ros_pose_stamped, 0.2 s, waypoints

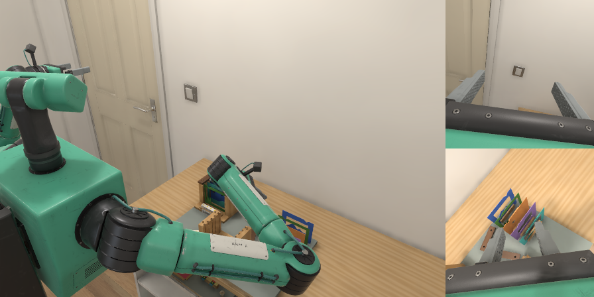R 577 -286 260, 50 -47 -72, -71 -70 -4, 49. L 420 455 626, 100 5 -7, 5 -100 5, 110. Base. Camera -220 -757 1009, 67 55 -50, 63 -78 -1
right_pose: {position: {x: 0.5769, y: -0.2862, z: 0.2601}, orientation: {x: 0.852, y: -0.368, z: 0.350, w: 0.125}}
right_gripper: {position: 0.0490}
left_pose: {position: {x: 0.4196, y: 0.4553, z: 0.6264}, orientation: {x: 0.731, y: 0.039, z: 0.681, w: 0.001}}
left_gripper: {position: 0.1100}
base: {forward: 0.0000, left: 0.0000, turn_left: 0.000}

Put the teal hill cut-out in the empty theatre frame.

right_pose: {position: {x: 0.5838, y: -0.3122, z: 0.2361}, orientation: {x: 0.804, y: -0.500, z: 0.279, w: 0.159}}
right_gripper: {position: 0.0410}
left_pose: {position: {x: 0.4197, y: 0.4554, z: 0.6263}, orientation: {x: 0.731, y: 0.038, z: 0.682, w: 0.001}}
base: {forward: 0.0000, left: 0.0001, turn_left: 0.000}
